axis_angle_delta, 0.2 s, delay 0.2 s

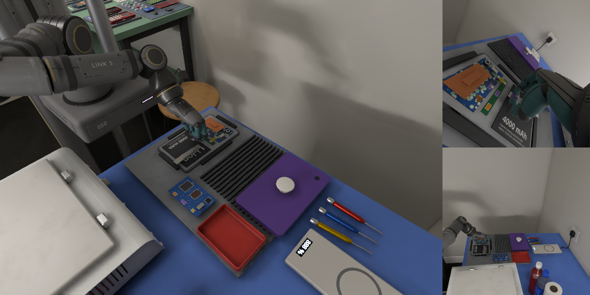R 420 88 30, 9 0 -100, 99 -5 9, 2, tips 15 27 91, 16 46 92, 6 37 55. Base. Camera 807 -229 501, -48 51 -71, 75 67 -3

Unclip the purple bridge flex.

position: 0.1 -3.7 -1.3; gripper: 0.0; thumb: 0.0 0.4 -0.2; index: 0.1 -0.4 -0.3; middle: 0.0 0.0 0.0
base: 0.0 0.0 0.0
